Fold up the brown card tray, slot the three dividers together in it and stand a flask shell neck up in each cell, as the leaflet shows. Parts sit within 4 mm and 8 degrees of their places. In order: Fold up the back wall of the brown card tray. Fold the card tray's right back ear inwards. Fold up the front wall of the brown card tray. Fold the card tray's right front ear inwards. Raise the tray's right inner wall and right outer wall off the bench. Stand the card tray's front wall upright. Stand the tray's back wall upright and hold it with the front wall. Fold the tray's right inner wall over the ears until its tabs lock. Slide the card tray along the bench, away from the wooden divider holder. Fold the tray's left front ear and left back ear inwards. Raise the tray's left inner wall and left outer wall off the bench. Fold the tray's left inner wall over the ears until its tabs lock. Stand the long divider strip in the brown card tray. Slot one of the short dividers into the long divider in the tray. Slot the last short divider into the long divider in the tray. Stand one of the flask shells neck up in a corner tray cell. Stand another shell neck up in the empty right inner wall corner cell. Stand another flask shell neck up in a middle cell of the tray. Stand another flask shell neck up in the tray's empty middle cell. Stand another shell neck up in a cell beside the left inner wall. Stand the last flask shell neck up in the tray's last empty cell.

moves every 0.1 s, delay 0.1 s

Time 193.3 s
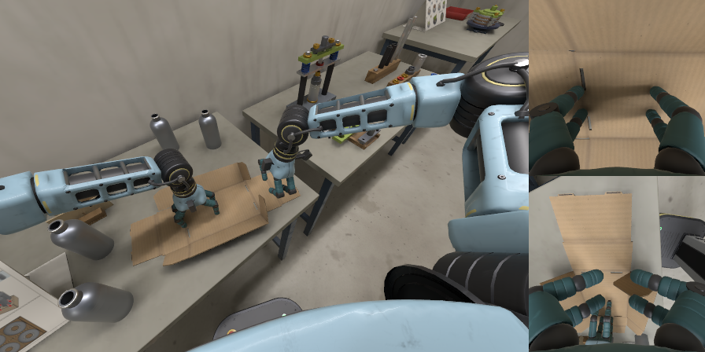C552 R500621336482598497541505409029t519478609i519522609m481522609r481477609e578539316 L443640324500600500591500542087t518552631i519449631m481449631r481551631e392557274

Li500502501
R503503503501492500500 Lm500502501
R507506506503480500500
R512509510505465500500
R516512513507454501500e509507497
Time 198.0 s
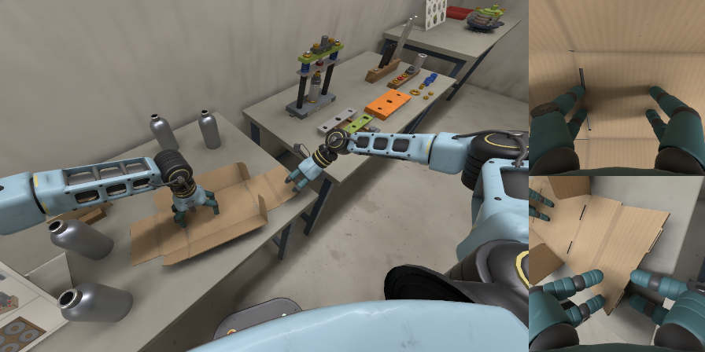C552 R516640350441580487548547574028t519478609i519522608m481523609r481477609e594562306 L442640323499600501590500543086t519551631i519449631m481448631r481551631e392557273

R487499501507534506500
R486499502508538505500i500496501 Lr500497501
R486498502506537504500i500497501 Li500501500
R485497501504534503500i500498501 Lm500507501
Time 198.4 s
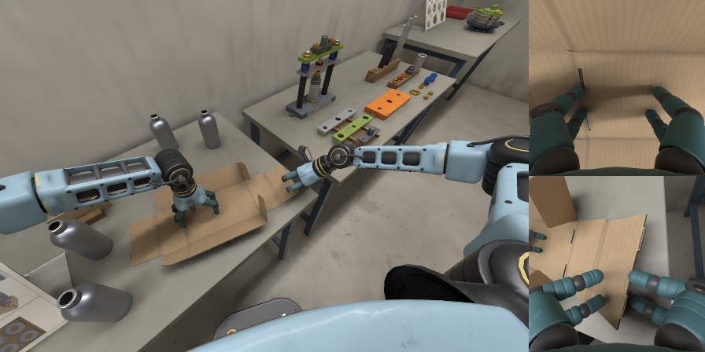C552 R514640351438577515570545556026t519478609i519520608m481523609r481477609e598560302 L442640323499600500590501543091t519555631i519448631m481447631r481550630e392557273

R487496501501533502500i500499501e502509496 Lt500500501
R491496504497536500500i500499501 Lt500499501r500498502
R497496507494540500500 Lm500508501
R501496510492543500500 Lt500498500
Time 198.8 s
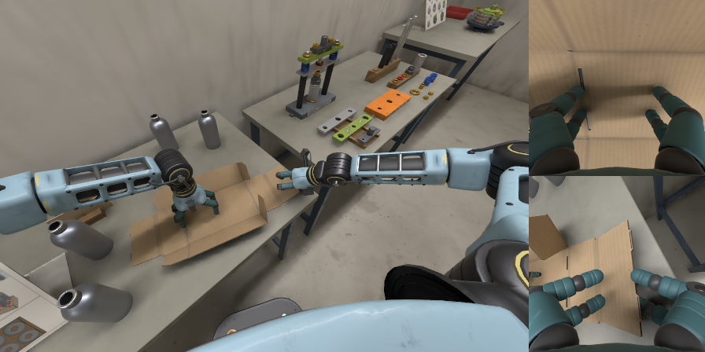C552 R512639352448577537585545526029t519478609i519523610m481523610r481477609e600561300 L442640324500600500590500543091t519555631i519448631m481447631r481550631e392557273

R503496510489540501500 Lt500497500r500499502
R502496508483527504500i500498499m500499499 Lt500496500
R501496505478514507500i500501499 Lt500496500
R500496503474505510500i500502499 Lt500496500
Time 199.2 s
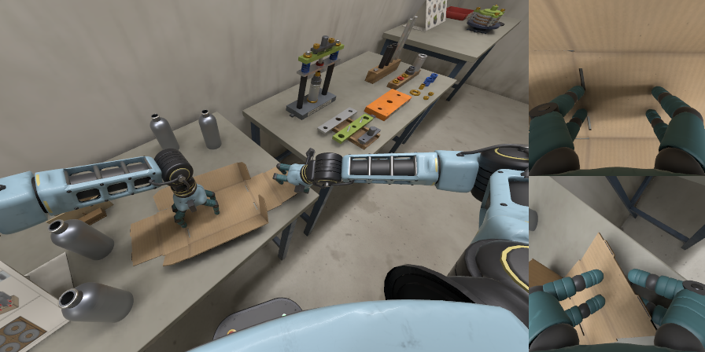C552 R513639355463582543587547485026t519478609i519520609m481523609r481477609e598565302 L443640324500600499590500543088t519553631i519449631m481448631r481551631e393557274

R497494502474498512500 Li500500501
R490487498476489512500
R484482496481483511500i500501500 Lt500498501
R485484496488485508500
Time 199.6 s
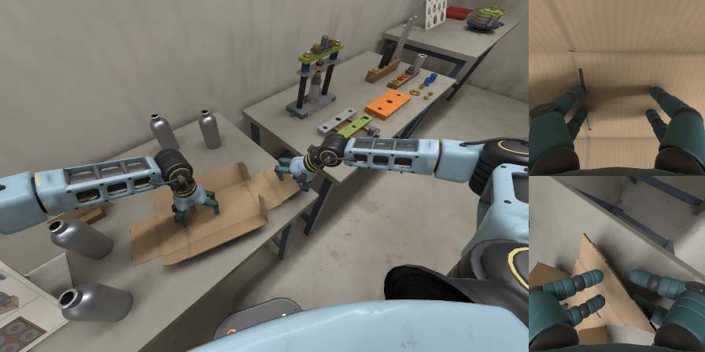C552 R512637354452586518582551474028t519478609i519522609m481523609r481477609e597563303 L443640324500600500590500543086t519551631i519449631m481448631r481551631e392557274

hold
R496497499
Lt500499500r500500501
R499500500
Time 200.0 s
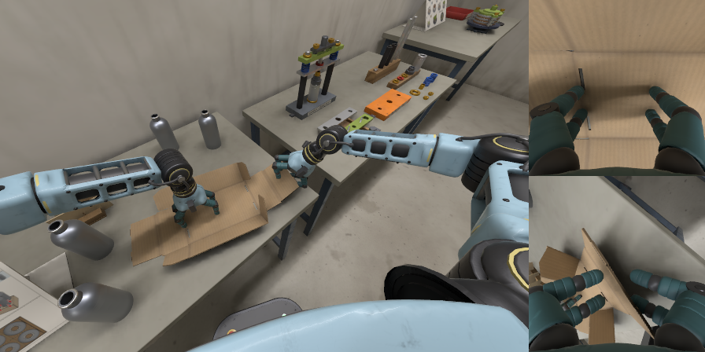C552 R509633353446584506582554479028t519478609i519522609m481523609r481477609e595563305 L443640324500600500590500543086t519551631i519449631m481449631r481551631e392557274

Lt500499500
Lt500500501
Rm500498500 Lt500500501
R498500500
Lt500501500r500501501
R498500500
hold
Rm500499499
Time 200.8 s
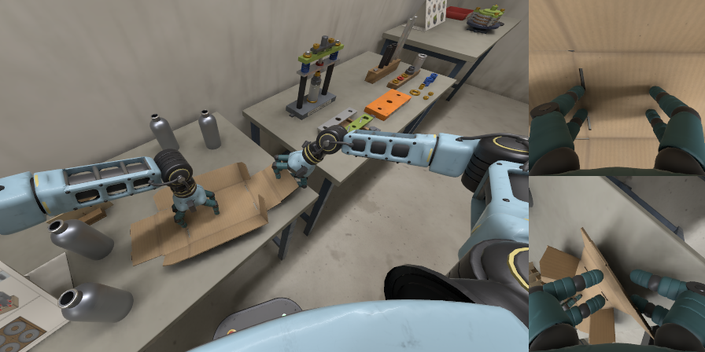C552 R509633353446584506581554479028t519478609i519522609m481523609r481477609e595563305 L443640324500600500590500543086t519551631i519449631m481449631r481551631e392557273

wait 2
R495497498501495500500 Li500499500
R488492495503488500500 Lt500501499r500501500
R482488492505482500500
R479485491506479499500
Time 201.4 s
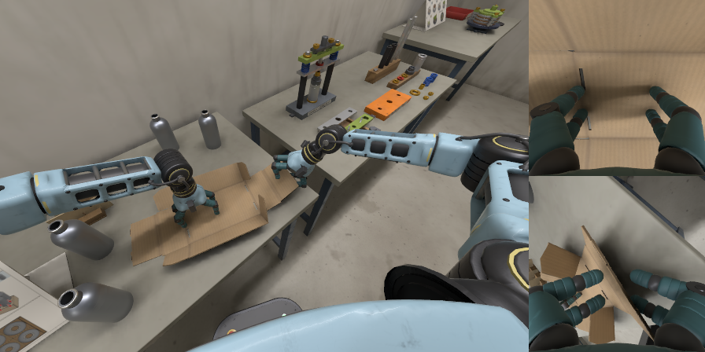C552 R508632352446584504582554483028t519478609i519522609m481523609r481477609e595563305 L442640324500600500590500543086t519551631i519449631m481449631r481551631e392557273

R474481489505474499500 Lm500506501
R468475487503468498500e475495520
R462471486501467498500e468492524
R459471484500469497500
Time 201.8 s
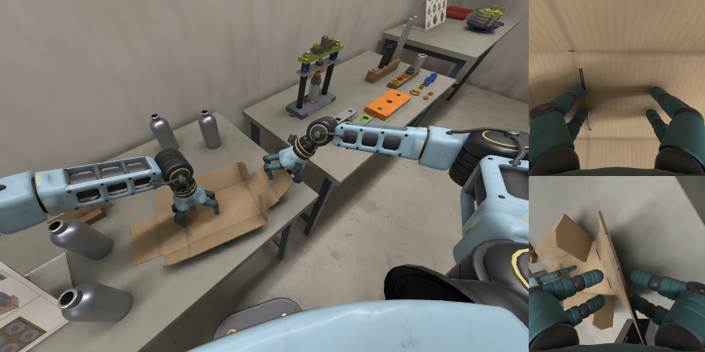C552 R500626349447584494584554509028t519478609i519522609m481523609r481477609e590562309 L442640324499600500590501543086t519551630i519449631m481449631r481551631e392557274

R457474483500477497500 Lt500501500m500505500
R456477481501484497500 Lt500501501i500498500r500502501
R457483481
R458488481500496498500
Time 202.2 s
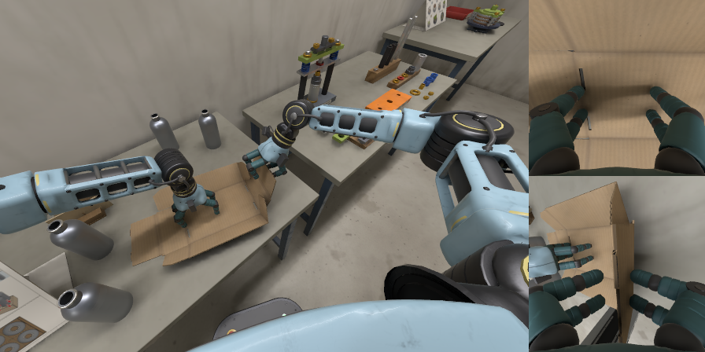C552 R487617343453586480579551534028t519478609i519522609m481523609r481477609e579559317 L443640323499600500590501543086t519551630i519449631m481449631r481551631e393557274

R461494483m500498500 Lm500504501
R465500484 Lr500501501
R468506486
R470513487500500501500 Lm500503501
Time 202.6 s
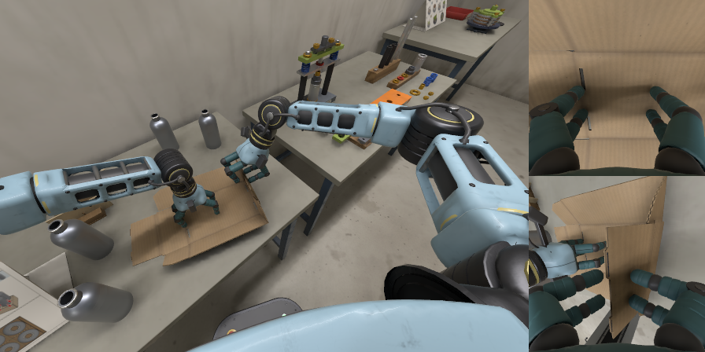C552 R474614336456587478579549537029t519478609i519523609m481522609r481477609e568559321 L443640324500600500590500543086t519551631i519449631m481450631r481551631e392557274

R477513490 Lr500502501
Lt500502500
Li500497500
Rm500501500
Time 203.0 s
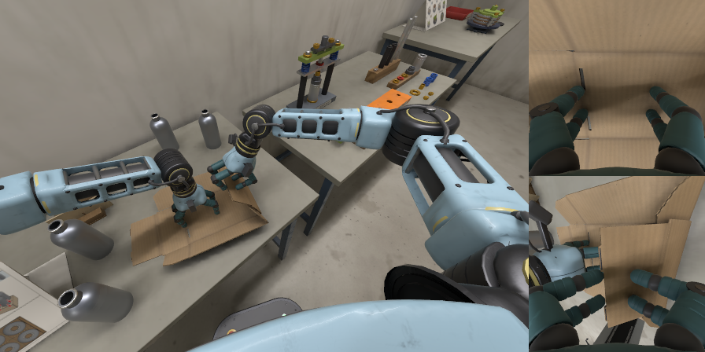C552 R467618333455587478579550537029t519478609i519523609m481521609r481477609e563560322 L443640324500600500590500543086t519551631i519449631m481450631r481551631e392557274

R499501500 Li500497501m500502502
hold
R500497501501500499500t500494503i500506504m500507504r500495503
R503485503502500497500t500486510i500517512m500518512r500486510 Li500497500m500502501
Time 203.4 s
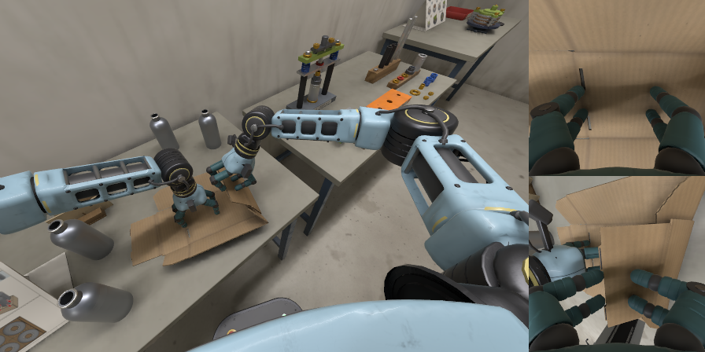C552 R467618333455587478578550537029t519478609i519523609m481522608r481477609e563560322 L443640324500600500590501543087t519552631i519449632m481449632r481551631e392557274

R507473504503500494500t500487509i500520512m500521512
R509464506503500492500i500518510m500519510
R515465502504500491500i500512505m500513505 Lm500501500
R529479489505500490500i500501500m500507502 Lt500501500
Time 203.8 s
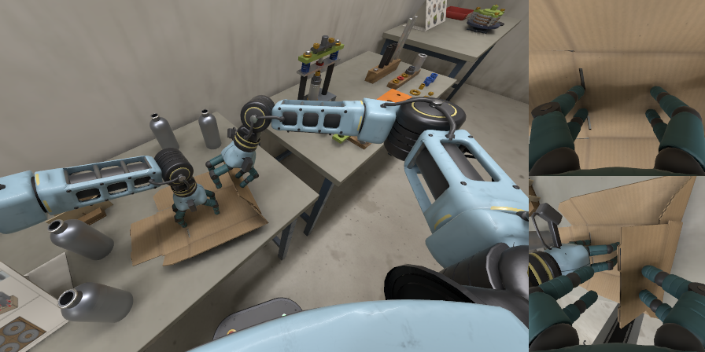C552 R469611334459589481581545538060t519465618i519541621m481540620r481465618e564556322 L443640324500600499591501543087t519552631i519449632m481449632r481551631e393557274

R541497474507500489500i500494497m500502500r500499500e530483492 Li500497499r500503500
R544511457508500487500i500492497m500495498e530487491 Lm500501500
R534520445509500486500i500493497m500492497e516488494 Le504509502
R515527439509501485500i500495498m500492497 Lt499500500
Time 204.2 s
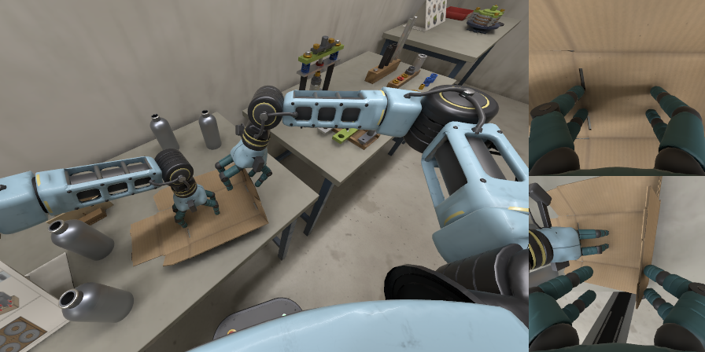C552 R480608328470594488585533541060t519464619i519540620m481545622r481464619e571551320 L443641324500600500591500543088t519552631i519448631m481449631r481551631e393557274

R498535440509501485500
R487545448509501485500i500497499 Lm500500501r500504500
R485551460508500487500i500499500
R490551473i500501501 Lt500499500
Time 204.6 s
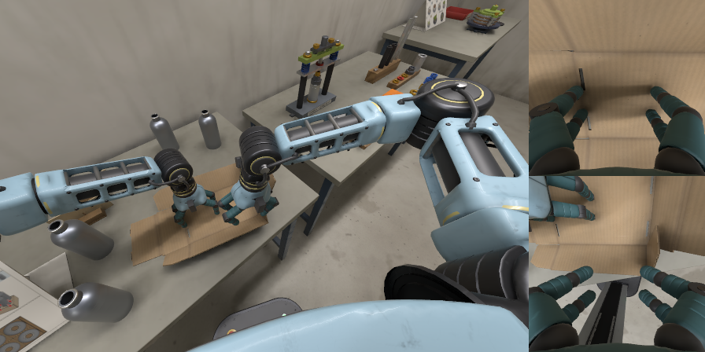C552 R482617309485599499590514542055t519464619i519535618m481537619r481463619e564549322 L443640324500600500591500543089t518552631i519447631m481449631r481551631e392558273

R496544486503500496500
R496535502 Li500499500
R493526515i500501500
R489513525 Li500501500m500499500
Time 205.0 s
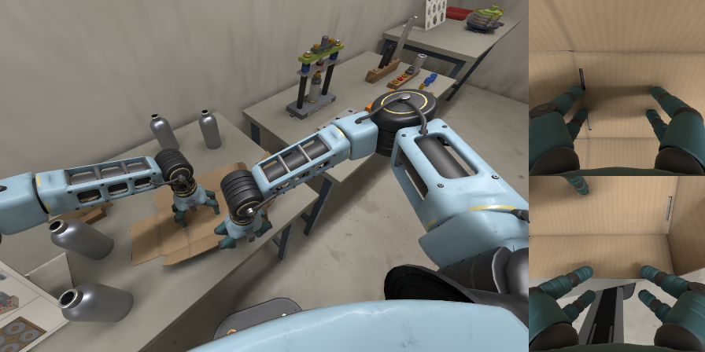C552 R480633303493600504590505542056t519464619i519536619m481537619r481463619e553555324 L443640324500600499591500543090t519552631i519447631m481449631r481551631e393558274

R486503529
R485495532 Lt500498501
R485496532 Lr500504501
R488502526 Li500502500m500498501
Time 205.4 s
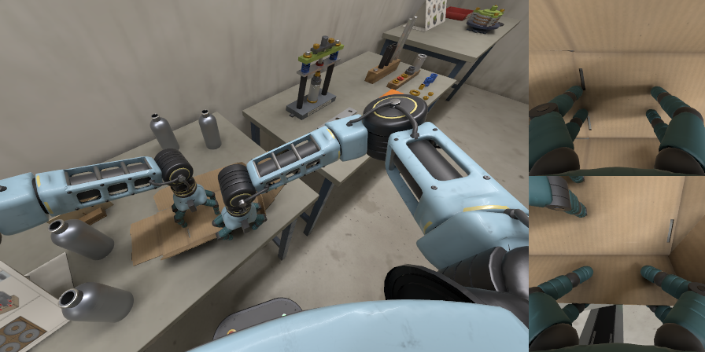C552 R476635311493600504590505543057t519464619i519537619m481537619r481463619e551557324 L443640324500600499591500543090t519553631i519447631m481449631r481551631e393558274

R492510518
R496520511 Lt500497501
R498526505e494510499 Li500502501
R499527502e494510499 Lm500497500r500504500
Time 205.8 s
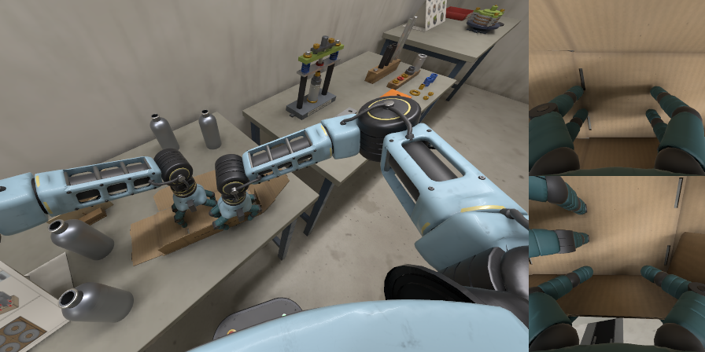C552 R473637318493600504590505543057t519464619i519537619m481537619r481463619e549558323 L443640324500600499591500543088t519552631i519448631m481449631r481551631e392558273

R500523501m500500499 Li500501501
R500514501 Li500501500
Lt500497500
Rm500501501r500501500
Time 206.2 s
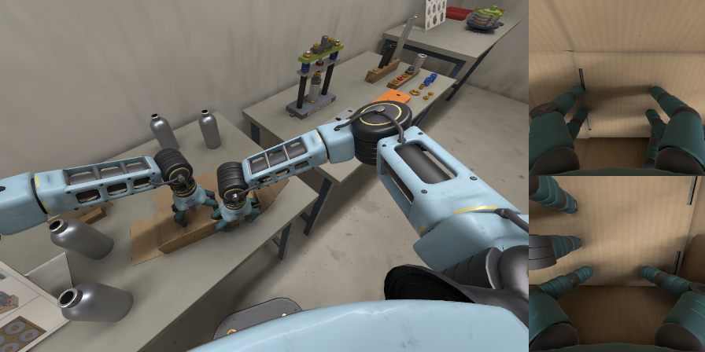C552 R473643319493600505590504543055t519464619i519535618m481536618r481463619e547560324 L443640324500600500591500543088t519552631i519448631m481449631r481551631e392558274

Ri500502502
Ri500503502m500502502
Ri500503503m500503502 Lr500505500
L499502498m500497501
Ri500504503 L499485498
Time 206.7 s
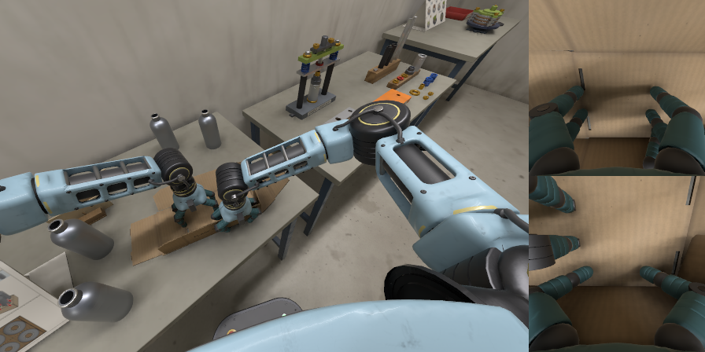C552 R473643319494600506590503543055t519464619i519535618m481535618r481463619e546560324 L443640324500600500591500543088t519552631i519448631m481449631r481551631e392558274

Rm500503502 L499464499499497503500
L498445501499493503500t500499500m500500499r500501499
Ri500505504m500504503 L496449504497479505500t500501500m500502500r500497500e502474502
L493467507494464507500t500502500m500502499e510481508
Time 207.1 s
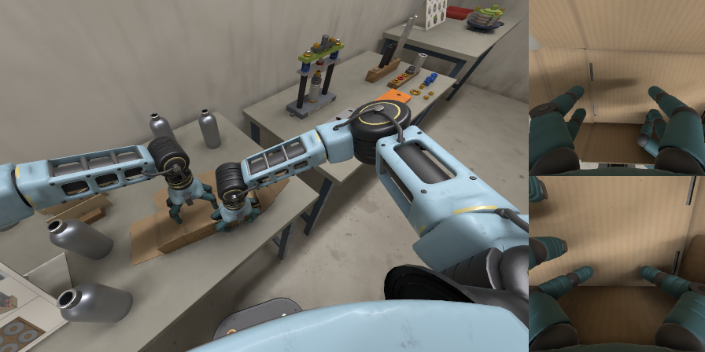C552 R473642318494600506590503542055t519464619i519535618m481535618r481464619e547560323 L442629323498600499589503546085t519550631i519449631m481447631r481555631e391554273

Rm500504503 L490484511491451509500r500497500
Ri500505504 L489494513489444509500
Rm500504503 L488497513488442508500
L488497512487441506500
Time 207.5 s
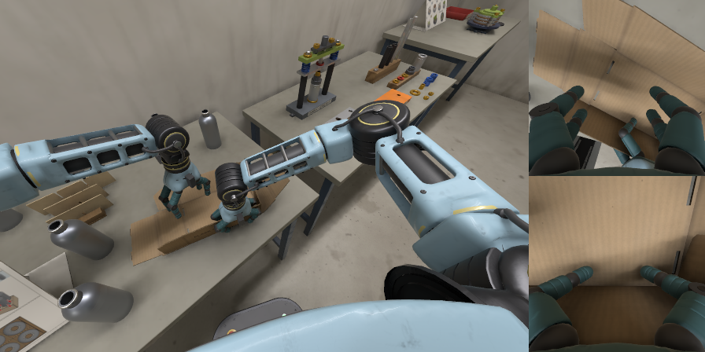C552 R473643318495600506590502543056t519464619i519536618m481536619r481464619e546560323 L439623326493599486552515584086t519551631i519449631m481448631r481552631e395550276

Rr500499500 L487497512487442504500
L487497512487442502500
L488499511488448500500
L490499509490456498500
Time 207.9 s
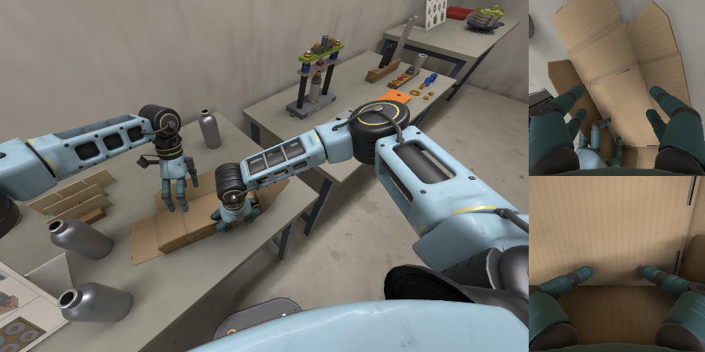C552 R473643318495600506590502542056t519464619i519536619m481536619r481464619e546560323 L435622329503595470490530595086t519551631i519449631m481448631r481551631e400552279

Ri500506503 L493500506493470498500
L496500504
Rr500498500 L498500502
hold
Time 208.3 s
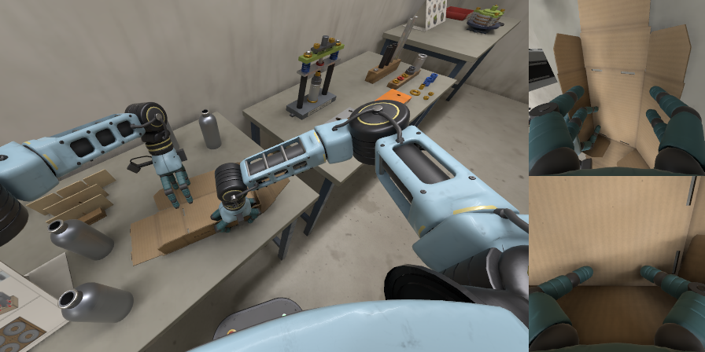C552 R473643318495600506590502543056t519464619i519536619m481536619r481464619e547560323 L433621331516593466461538584086t519551631i519449631m481448631r481551631e401554279

Rm500505502
Ri500506504
hold
hold
Ri500506504 L501501501
L502501502
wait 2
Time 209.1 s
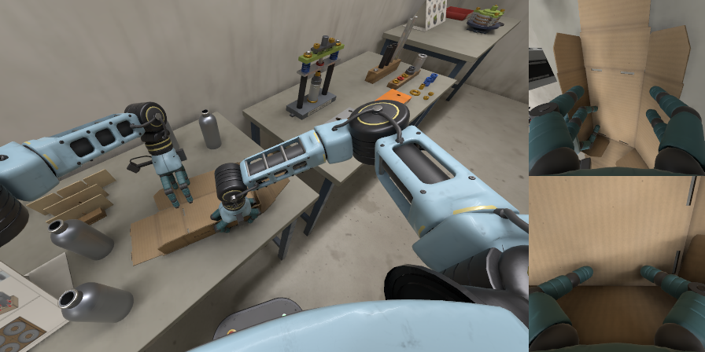C552 R473643318495600506591502542056t519464619i519536619m481537619r481463619e546560323 L433621331516593466461538584086t519551631i519449631m481448631r481551631e401555279

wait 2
Ri500507503 Lt500503500i500496500m500497500r500503500
Lt500516497i500484497m500485497r500516497
Lt500529491i500469491m500469491r500531491
Rm500504502 Lt500536484i500463484m500463484r500537484
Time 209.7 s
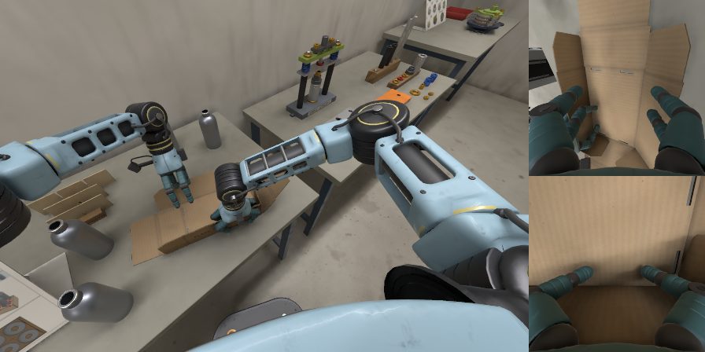C552 R473643318495600506591502542057t519464619i519537619m481537619r481463619e546560323 L434621331516593466461538584095t519556631i519445631m481445631r481555631e401555280

Lt500527485i500470483m500470483r500530483
Rr500499500 Lt500516489i500483488m500483488
Rr500500501 Lm500492494
Rr500500501
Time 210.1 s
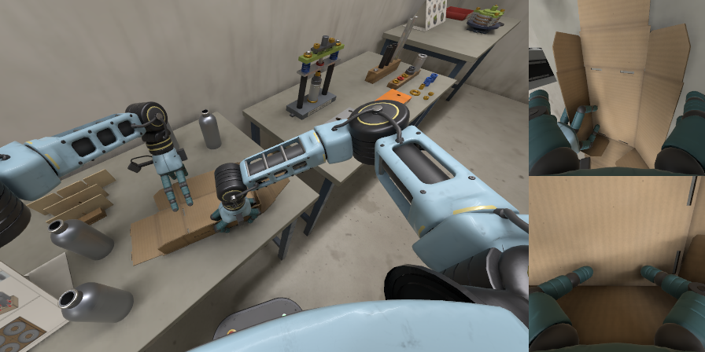C552 R473643318495600506590502543057t519464619i519537619m481537619r481463619e546560323 L434621331516593466461538584112t519592615i519408615m481410616r481592615e401555280

Ri500506504r500501500
Rr500500499 L500505501
L501512501500499500500r500501499
L501519501
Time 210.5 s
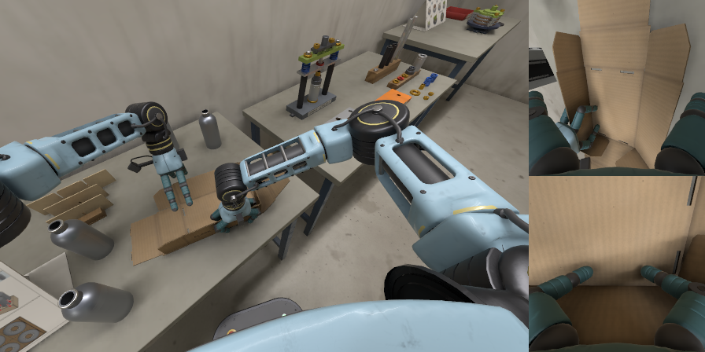C552 R473643318495600506590502543057t519464619i519537619m481537619r481463619e546560323 L434622332516593466461538584112t519595613i519406613m481405613r481593614e401555280

L501522501
L503515498
L505504492501500501500
Rm500503502 L507493486
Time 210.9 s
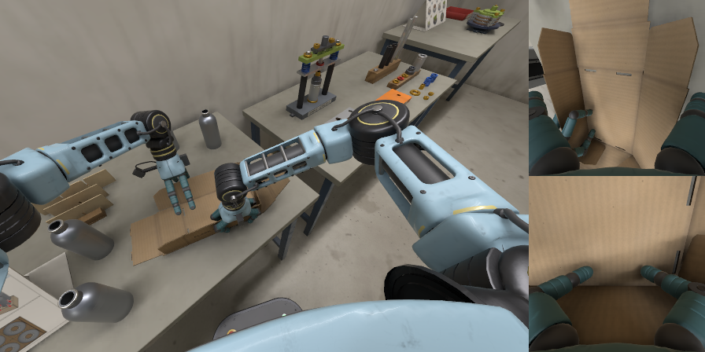C552 R473643318495600506591502542056t519464619i519537619m481537619r481463619e546560323 L434627332516593466460538584112t519595613i519406613m481405613r481593614e402558280

L508488483502500501500
L509490482504500502500r500501499
L509495481507500503500
L510501480511500506500r500501499e479486485
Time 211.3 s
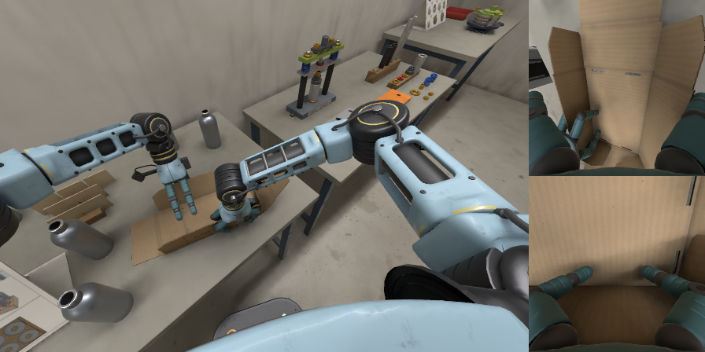C552 R473643318495600506591502542056t519464619i519536619m481537619r481463619e546560323 L436625327515594469460534585112t519595612i519406613m481405613r481594613e397555277

Ri500507503 L510507480516500508500
L509512483519500509500t500499501r500501499
Rr500500501 L506517488521500510500t500498501
R501503501 L504515493517500507500
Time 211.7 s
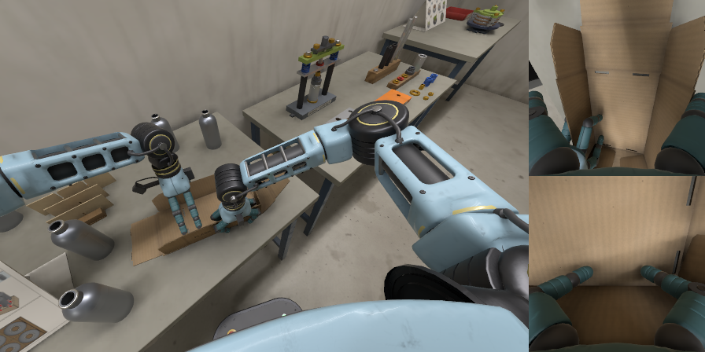C552 R473643318495600506590502543057t519464619i519537619m481537619r481463619e546560323 L439627321506599485457517589112t519595612i519406613m481405613r481595613e391551272

R501493501 L503510497510500504500
R501480501 Lt500500499
R500465501
R500454499i500499500m500498499 L501502498t500502497
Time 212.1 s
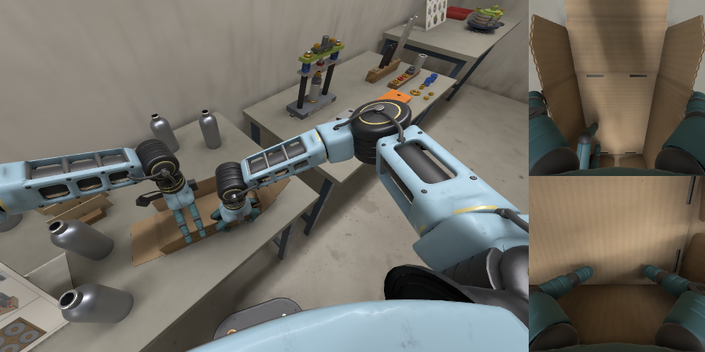C552 R473641318494600505590503543061t519464619i519541621m481539621r481464620e548559322 L440630319500600501457499590112t519592615i519406613m481405613r481595613e388550269

R500449499i500495498m500497498r500500499 Lt499504496
R507445505497500503500i500494497 Lt499506495
R517440516494500508500 Lt499507494
R532444530491499512500 Lt500505495
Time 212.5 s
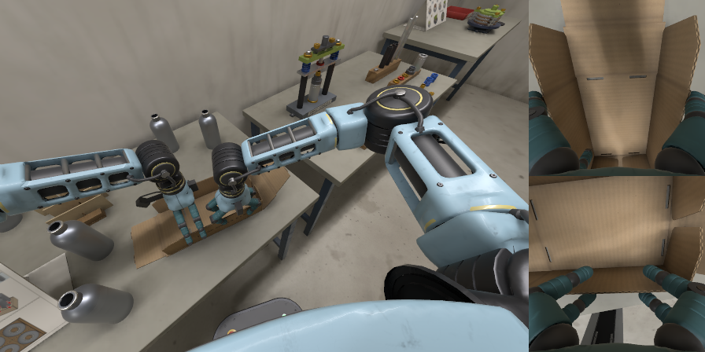C552 R473626318492600504590505543059t519464619i519539620m481537619r481464619e551552323 L440630319499600501456499590112t519592615i519406613m481405613r481595613e388550268

R547455543489499515500 Lr500499500
R557470553489499515500 Lr500499501
R562481558489499515500
R564488560489499515500
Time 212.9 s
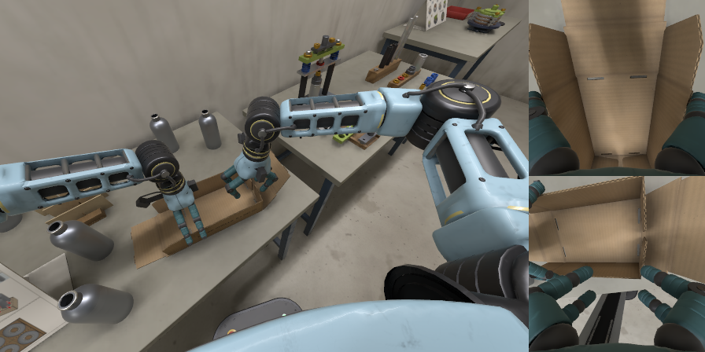C552 R485611330478597494588523542056t519464619i519536619m481536619r481464619e572549319 L440630319500600500456500590112t518593614i519405613m481405613r481593614e388550268

R564491561489500515500 Lt500505495
R558497552492500512500
R548506537
R538514523
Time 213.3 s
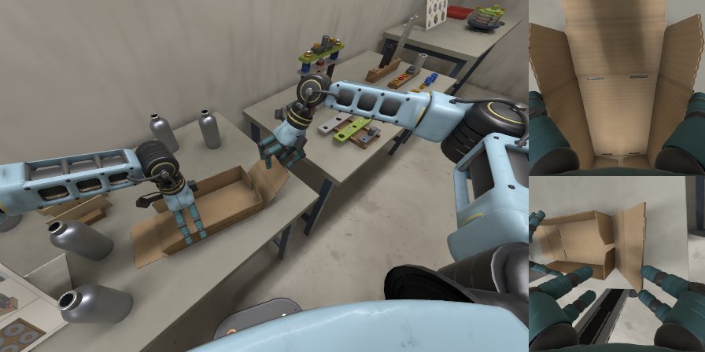C552 R505607349462591482582542538056t519464619i519536619m481536619r481464619e586553312 L440630319500600500456500590112t519594613i519405612m481405613r481595612e388550268

R532519515
R526529511500500500500
R517542507499500503500e500513499 Lr500498502
R504544501497500506500e497516500
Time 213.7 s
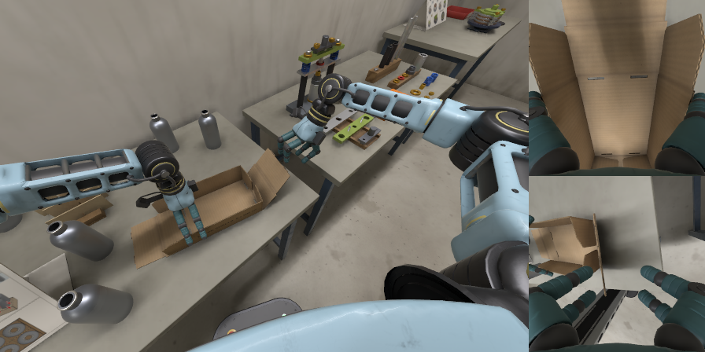C552 R516613356460589480581545538056t519464619i519536619m481536619r481464619e590556310 L440630319500600500456500590112t519595612i519405612m481405613r481595612e388550268

R490533494496501510500e496516501
R477514488495501512500e495513502
R467497483494500514500e495509502 Lr500497503
R460489480494500514500e493506504 Li500501501
